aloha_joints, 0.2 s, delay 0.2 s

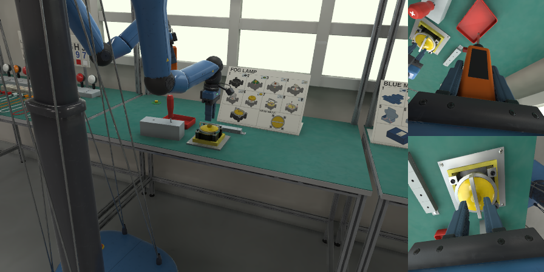R joints 7 -1 99 2 -98 -104, 429 -251 115, 0 3 -100, -99 -12 0, 28. L joints -23 20 109 8 -114 -24, 518 2 322, 18 -21 -96, 77 63 1, 46. Torso joints 830. Base. Camera -693 -817 567, 81 43 -40, 48 -88 3
[-0.400, 0.352, 1.898, 0.133, -1.990, -0.414, 0.49, 0.120, -0.016, 1.727, 0.030, -1.714, -1.808, 0.30, 0.830, 0.000, 0.000, 0.000]

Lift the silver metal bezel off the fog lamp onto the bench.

[-0.357, 0.356, 1.898, 0.118, -1.996, -0.375, 0.39, 0.107, -0.018, 1.722, 0.006, -1.705, -1.805, 0.30, 0.830, 0.000, 0.000, 0.000]
